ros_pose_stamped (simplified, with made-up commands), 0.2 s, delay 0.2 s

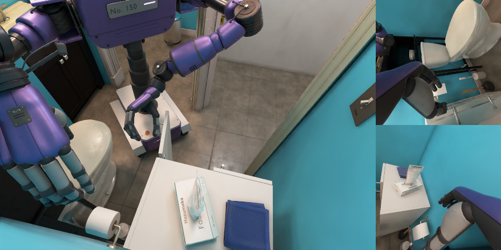R 804 -461 646, 0 0 -100, 100 0 0, 168, tips 26 -19 216, 37 182 218, 7 183 219, -22 184 213, -49 181 180. L 612 -200 315, 74 -20 -64, 26 96 0, 61, tips 26 -38 217, 37 -125 220, 7 -125 219, -22 -126 212, -48 -129 191. Camera 1173 -318 1186, -47 32 -82, 52 86 3
right_pose: {position: {x: 0.8043, y: -0.4611, z: 0.6463}, orientation: {x: 0.707, y: 0.707, z: -0.002, w: 0.001}}
right_gripper: {position: 0.1680}
right_thumb: {thumb_x: 0.0262, thumb_y: -0.0185, thumb_z: 0.2162}
right_index: {index_x: 0.0369, index_y: 0.1824, index_z: 0.2183}
right_middle: {middle_x: 0.0069, middle_y: 0.1831, middle_z: 0.2193}
right_ring: {ring_x: -0.0219, ring_y: 0.1838, ring_z: 0.2128}
right_little: {little_x: -0.0491, little_y: 0.1808, little_z: 0.1800}
left_pose: {position: {x: 0.6122, y: -0.1997, z: 0.3154}, orientation: {x: 0.121, y: 0.898, z: -0.054, w: 0.420}}
left_gripper: {position: 0.0605}
left_thumb: {thumb_x: 0.0260, thumb_y: -0.0384, thumb_z: 0.2174}
left_index: {index_x: 0.0369, index_y: -0.1253, index_z: 0.2197}
left_middle: {middle_x: 0.0070, middle_y: -0.1249, middle_z: 0.2190}
left_ring: {ring_x: -0.0218, ring_y: -0.1258, ring_z: 0.2125}
left_little: {little_x: -0.0484, little_y: -0.1294, little_z: 0.1915}

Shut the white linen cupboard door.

right_pose: {position: {x: 0.8049, y: -0.4614, z: 0.6450}, orientation: {x: 0.707, y: 0.707, z: -0.002, w: 0.000}}
left_pose: {position: {x: 0.6140, y: -0.1997, z: 0.3143}, orientation: {x: 0.121, y: 0.898, z: -0.054, w: 0.420}}
left_gripper: {position: 0.0602}
left_thumb: {thumb_x: 0.0260, thumb_y: -0.0385, thumb_z: 0.2174}
left_middle: {middle_x: 0.0071, middle_y: -0.1247, middle_z: 0.2191}
left_ring: {ring_x: -0.0218, ring_y: -0.1255, ring_z: 0.2132}
left_little: {little_x: -0.0481, little_y: -0.1292, little_z: 0.1914}
